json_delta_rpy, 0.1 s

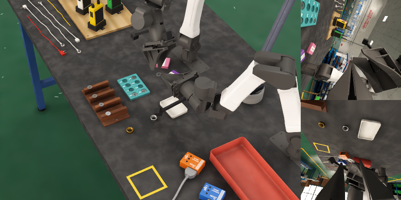R 324 -170 1036, 12 57 -81, -94 -20 -28, 34. L 319 -130 1015, -11 -99 3, 19 1 98, 0. Camera 1095 893 2207, -40 -57 -71, -82 57 1

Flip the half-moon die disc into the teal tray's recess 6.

{"right": {"position": {"x": -2.7, "y": -2.6, "z": 0.4}, "rotation": {"roll": 1.4, "pitch": -0.2, "yaw": -3.4}, "grip": 0.45}, "left": {"position": {"x": 3.2, "y": -0.7, "z": 4.6}, "rotation": {"roll": 0.6, "pitch": 10.6, "yaw": -0.4}}}
